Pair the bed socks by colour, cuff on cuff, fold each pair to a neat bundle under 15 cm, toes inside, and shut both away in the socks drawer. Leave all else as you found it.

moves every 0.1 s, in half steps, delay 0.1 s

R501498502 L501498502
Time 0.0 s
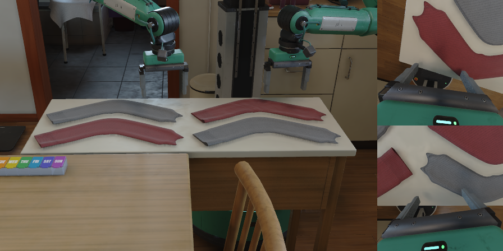C529 R488637543500600500402500480110e422559605 L580638554500600501402500481110e665591591

B499496499
B498487495
B495474490
B493462485
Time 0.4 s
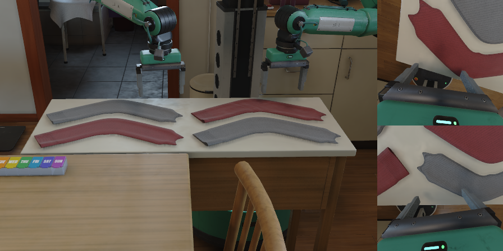C529 R478636545499600500402499482110e415559607 L571638554499600501401499483110e658591590

B491453481
B489446478
B488441476
B488440476
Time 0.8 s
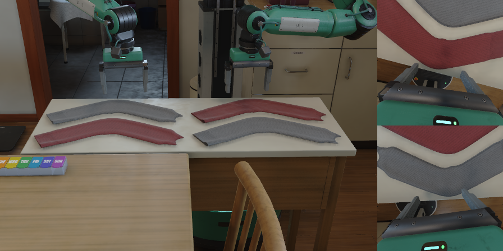C529 R445637552500600500401500489110e389559617 L537638554500600501401500490110e630591584

B489442477
B490447478
B491454481
B493464485
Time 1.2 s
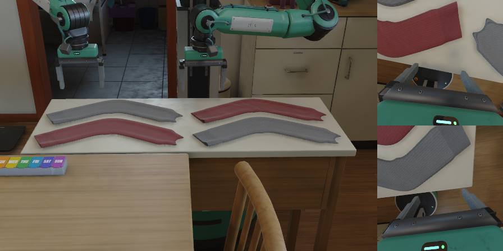C529 R415637560500600500400500495110e362559630 L508638556500600501400500496110e601591581

B495475490
B498488495
hold
hold
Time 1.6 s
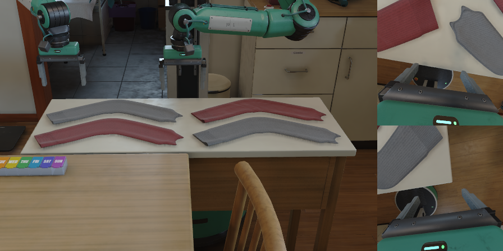C529 R410637562500600500400500496110e355559633 L503638557500600501400500497110e593591580

hold
hold
hold
hold
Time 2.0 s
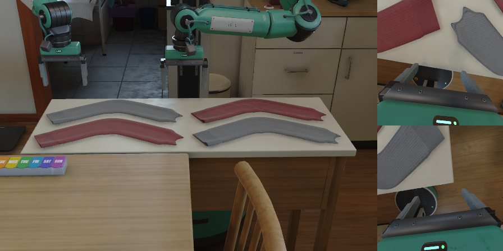C529 R409637562500600500400500496110e355559633 L502638557500600501400500497110e592591580

hold
hold
hold
R517498492500498500500 L515498493
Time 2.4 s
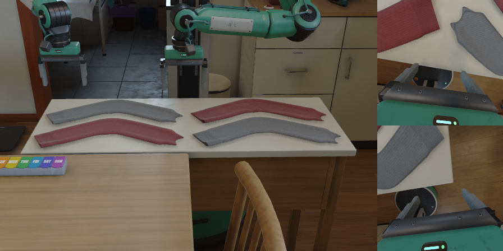C529 R410637561500600500400500496110e355559633 L503638557500600501400500497110e593591580

R535498480500496500500 L532496483
R560498464500492500500 L555494470500502500500
R581498451500490500500 L572492460500504500500
R590498446500488500500 L580494454
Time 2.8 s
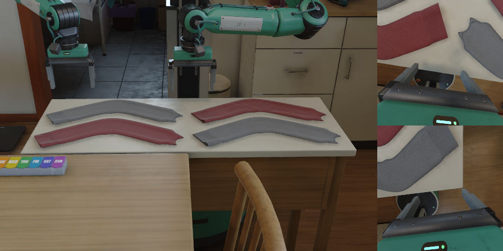C529 R424637552500600500401500490110e363572625 L515637549500600501400500499110e602588580

R590498444500488500494 L580494454500502500494
R589498445500488500500 L579496455498504501500
R589500445499488498489 L582498455498504501491e556470505
R591500445497488500500 L583500454500504500500
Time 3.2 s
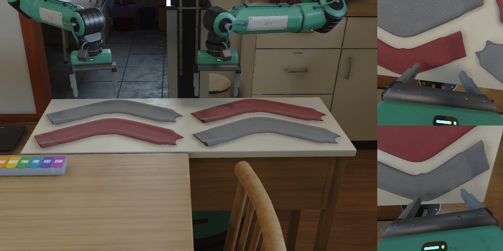C529 R441637541501600501402501482095e379585610 L531637540499600500400499501095e615582582

R591500445498488501491 L582502455500504500492
R590500446500488500500 L580502454
R590500446499488498491 L580500454500502500491
R589500445499488498500 L579500455500504500500
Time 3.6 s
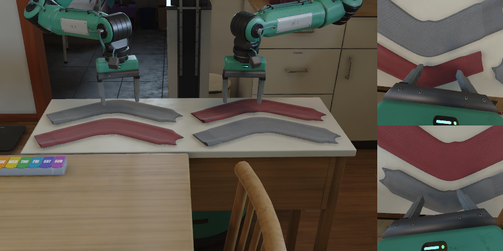C529 R461638529500600501404501473077e396591595 L549638529499600501400499504078e624577584

R589500445499490498491 L579500455500504500492
R589500445499490498500 L582500455
R590500446500488500491 L582500455499502498491
R590500446500488500500 L580500454497504500500e522474499
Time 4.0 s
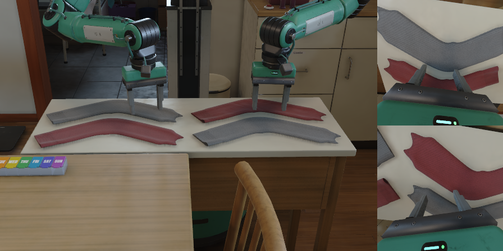C529 R481638516501600501407501464059e415592581 L566638519499600501400499506061e631573586

R589500445499488498491 L579500455500504500491
R587500446499488498500 L579500455500502500500
R587500446499488498491 L578498453498502501492
R586500447499488498500 L576498454498504501500
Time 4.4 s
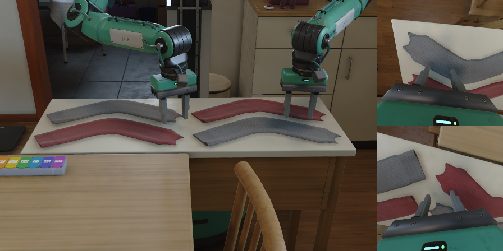C529 R501639503501600502410502456041e436587570 L584639508498600500400498508044e635568586

R582500450497488500492 L574500459499504498492
R562500460497492500500 L556500467
R539500475499496498500 L535498480
R516498491499498498500 L516496491
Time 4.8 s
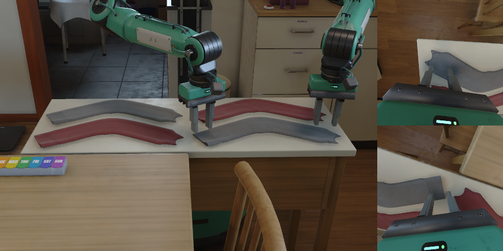C529 R516639494501600501413502450033e453580563 L597639500498600500401498510036e635566584

R502498499
R498498501
L498498504
hold
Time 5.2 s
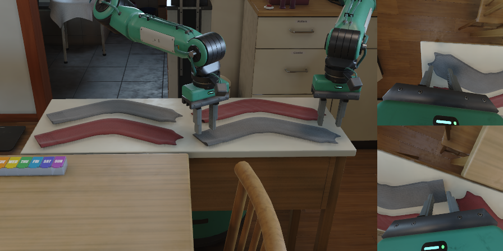C529 R516639493501600501413502450033e453580563 L598639500499600500401499510036e635566584

hold
R495496504 L497496502
L495496504
hold
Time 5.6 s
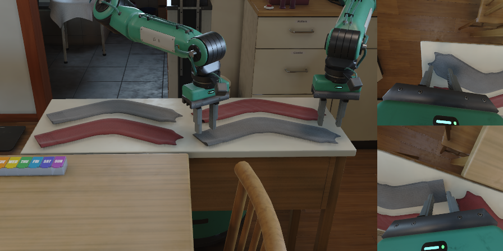C529 R516639494501600501413502450033e453580563 L598639500499600500401499510036e635566584

hold
hold
R497506502 L500506503
R497516502 L498516501
R497528500 L496530501
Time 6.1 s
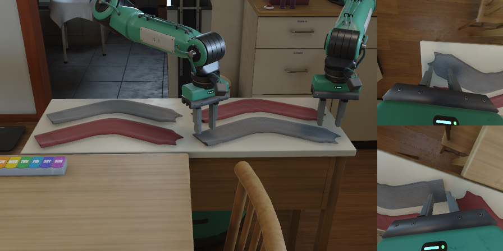C529 R516640494501600501413502450033e453580564 L598640500499600500401499510036e634567584

R499536498 L496536501
R497532500 L497532500
R496522501 L498520501
L498510501500502500500
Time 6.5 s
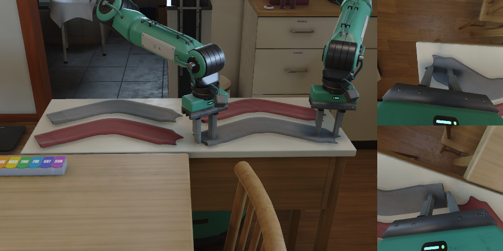C529 R516646493502600501413502450033e456581564 L598648500499600500401499510036e632569584

L498506501
hold
hold
R497512502 L498506501
R497508502500500503494 L496508501500500500493
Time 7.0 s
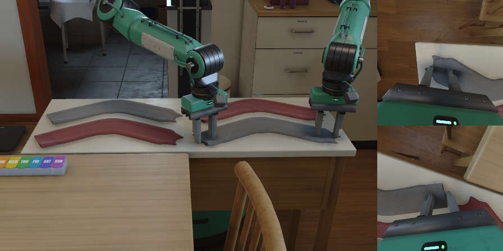C529 R516646493502600501414503450033e456581564 L597648500499600500401499511036e631569584

R501508504 L491508502
R502508506500500503490 L488508504500500500490
R506508508 L485508504500500500490
R504508509500502500491 L486508505500500500490
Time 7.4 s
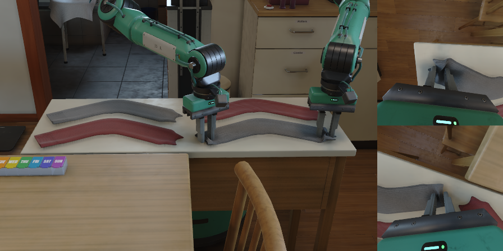C529 R517646493502600501414502450017e457581564 L596648500499600500401499511019e631570583

R507508510 L486508505500500500491
R503508508 L488508504502500499495
R503508508501500502495 L488508504500500500495
L494508505500500500500
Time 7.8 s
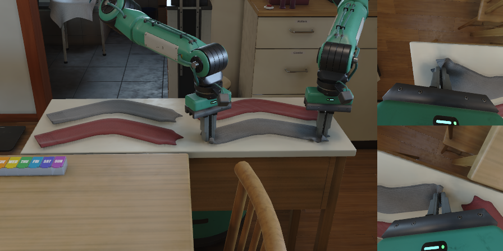C529 R519646495502600501413502450003e457581565 L594648500499600500401499511004e630570583

R496504505 L495504506e499496496
R496494508500500500500 L494494509
R491466517e473500498 L493466518500500500490
R488436527e461496495 L489436526
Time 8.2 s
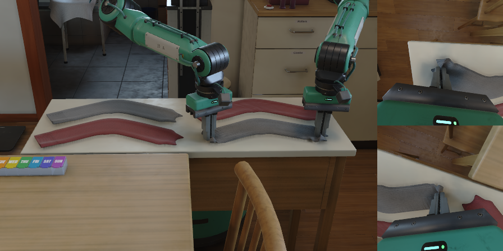C529 R518644496501600501413502450003e454582565 L593645501499600500401499511003e633568584

R487428525 L488428527
R489444521 L490442523
R494470512 L494468512
R497490502
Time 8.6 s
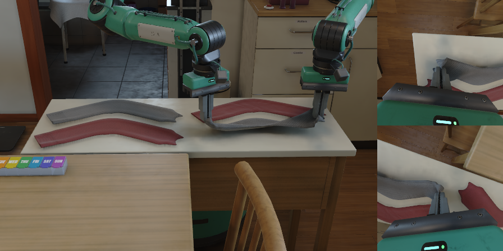C529 R516632500502600501413502450003e448582564 L591634506499600500401499511003e637564586

hold
L498498501
R498498504
hold
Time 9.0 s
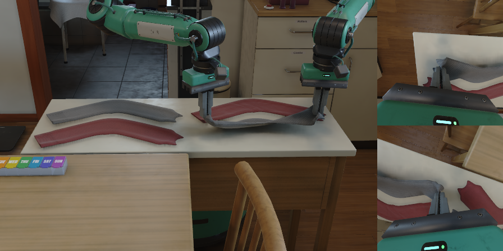C529 R516632500502600501413502450003e448581564 L591633505499600500401499511003e637564586

hold
R488490504 L489488506
R473474511 L473472511
R451454518 L451452518
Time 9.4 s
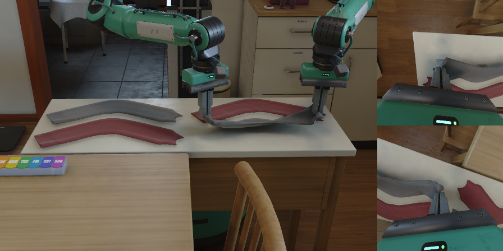C529 R514630501501600501413502450003e445582565 L589631506499600500401499511003e638564586

R431436522 L433436524
R421432528 L421432528
R415440530 L416440529
R411460532e410486511 L410460534
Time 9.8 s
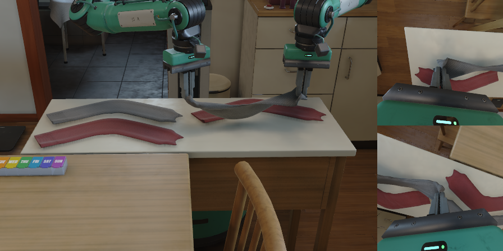C529 R500617506502600500413502450003e429582567 L575619511499600500401499511003e635563582

R404482536e399480517 L405480537
R398494541e400490531 L399494539
R396500542 L396498542e450518470
R398500541 L396498542e444518470
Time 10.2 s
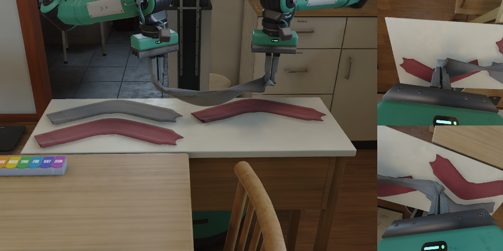C529 R476614515502600501413502450003e406580574 L551615520499600500401499511003e626566576

R398498541 L398498541e438520472
R398498541 L399500542e434522473
R399500539 L400500541
R400500541 L400500541
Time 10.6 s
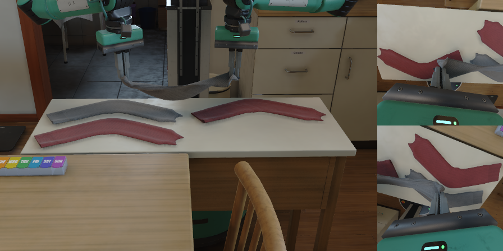C529 R453614523502600501413502450003e387577587 L528615529499600500401499511003e611571571

R399498539 L400498541
R399500539 L401500538
R402502537 L402504537
R408514528 L406516529
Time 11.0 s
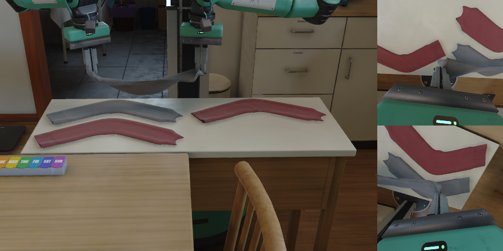C529 R434614531502600501413502450003e370570602 L509615536500600500401500511003e594575566

R415532517 L413532518e424512493
R425546504 L425544504e432510497
R436550496 L438552495
R459554483e506518508 L459556483500500503500
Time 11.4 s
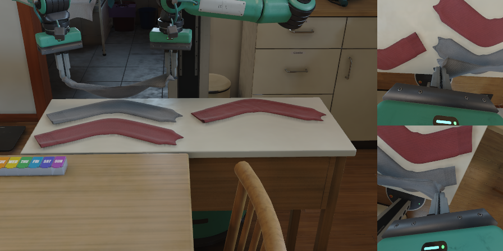C529 R415622533502600501413503450003e363565611 L490623539500600500401500511003e578578566

R484556469e526536488 L484556469
R500556464 L499556463
R504554466 L504554466
R503550475 L505552474
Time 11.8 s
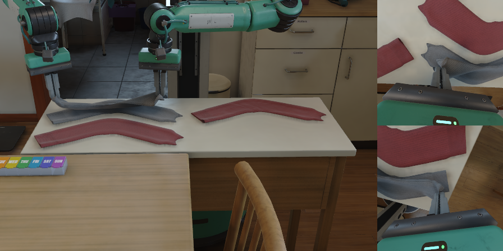C529 R411637525502600502413502450003e369572608 L486638531499600501401499511003e573580567

R502546483498498501500 L503546480
R500534487 L503534488
R500518490500500500514 L507520492500500500515
R494506492 L515508496
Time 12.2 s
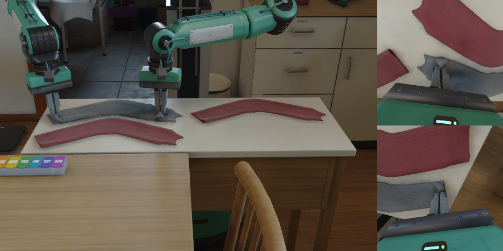C529 R411645522502600501414502450004e373576606 L487646527499600501401499511009e571582568

R488500491498500501532 L522500499500500500531
R487496493 L522496499
R491496494 L516496501
R494496499 L510496503
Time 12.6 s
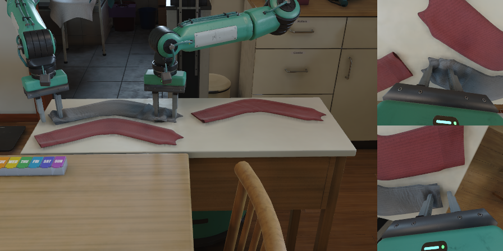C529 R408645520501600501414502450037e373576605 L490646527499600501401499511040e574582569

hold
L503498500
R501498502
L501498502
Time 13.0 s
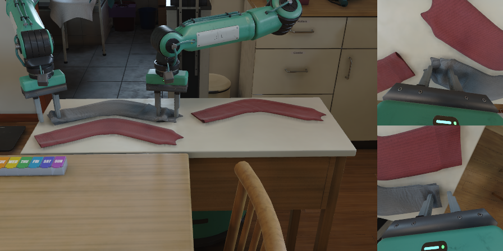C529 R408645520501600501414502450037e373575605 L491646527499600501401499511040e575582569

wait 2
R504496502 L504498502
hold
R504498502
hold
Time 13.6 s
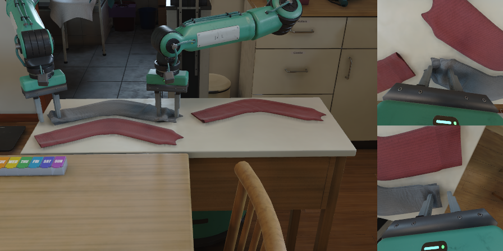C529 R408645520501600501414502450036e373575605 L491646527499600501401499511040e575582569

hold
R502478496 L502478496
R502460483 L503460485e499478483
R506462452 L505462454e486468475
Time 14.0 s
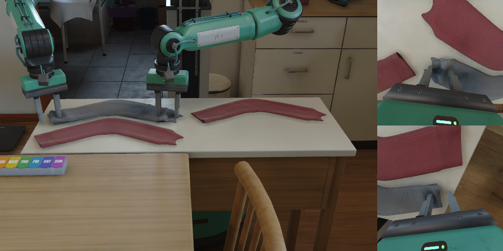C529 R408642519501600501414501450036e373574603 L491643526499600501401499511040e575580567

R510474421500500500496 L505476421500500500496e468464474
R510490402 L506492400e453460475
R511504399 L508502398
R511506419 L507504417
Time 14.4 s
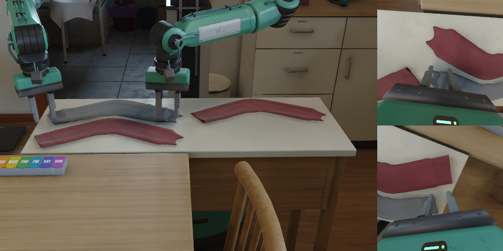C529 R410638501502600501414502450032e385575587 L492640507499600501401499511036e566572562

R507502444 L505502441
R504498472 L504500472
hold
hold
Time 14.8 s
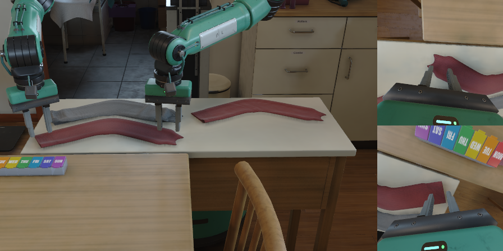C529 R411639490502600501414502450032e391574580 L493641496499600501401499511036e560569560

hold
R500514503 L502514503
R500532503 L502530503
R501538504 L502538503
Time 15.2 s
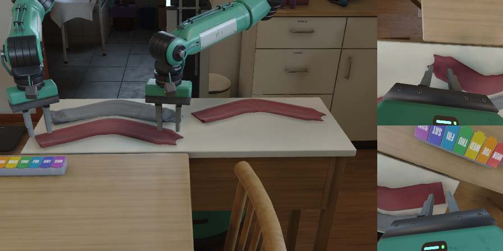C529 R411642490501600501414502450032e392576581 L493643497499600501401499511036e558570561

R501534504500502500496 L502534503498500501495
R505518504 L496520505
R509512506500500500486 L495512506500500500490
R509512506 L489512506502500499490
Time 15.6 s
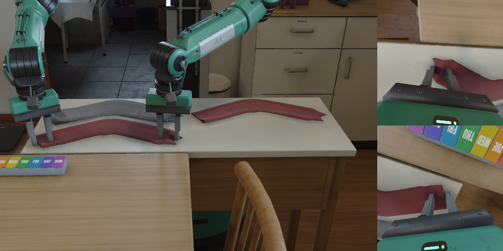C529 R411646490502600501413502450020e394577580 L492647497498600500401498511023e556571562

R508512507501500502491 L490512503502500499490
R512512509 L488512504500500500490
R509512508501500502495 L491512504500500500494
R509512508 L494512505500500500495
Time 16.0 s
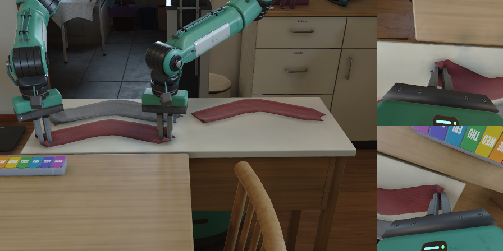C529 R413646491502600501413502450004e394577581 L489647497499600500401499511004e553570562

R505512506500500500500 L498512504
R506508508 L499508506
R506500511 L502500509
R507472520 L506472518
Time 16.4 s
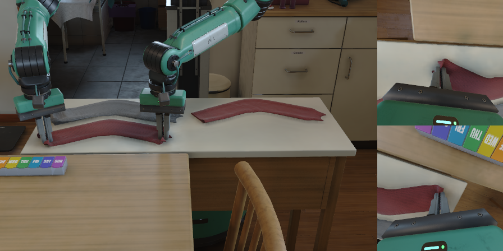C529 R414646492502600501413502450004e393578582 L489647497499600500401499511004e553570562

R509440528 L511440527e551494488
R511426527 L512428529e549488485
R510438523 L509438526
R505466514 L505464514
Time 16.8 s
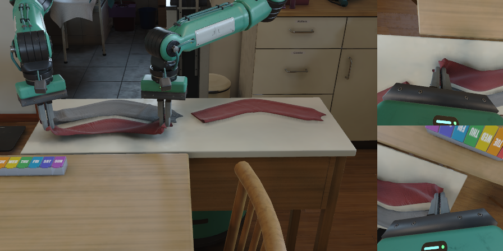C529 R415635496502600501413502450004e386575586 L491636502499600500401499511004e565570560

R501488504 L502488503
hold
hold
hold
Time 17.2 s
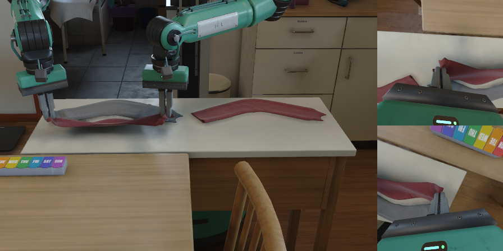C529 R416632497502600501413502450004e386575586 L491634502499600500401499511004e565569560

hold
hold
R516484508 L517482509
R535464516 L535464516
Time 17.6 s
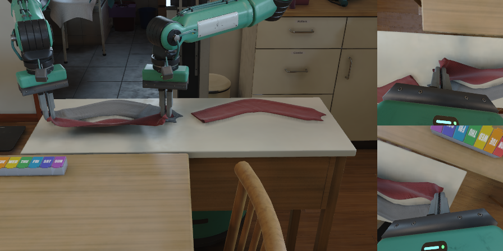C529 R417631498502600501413502450004e386575586 L492632503499600500401499511004e567569560

R557444525 L557446522
R571432531e504492489 L571434531
R578432533e509492486 L580434535
R581444534 L581444536
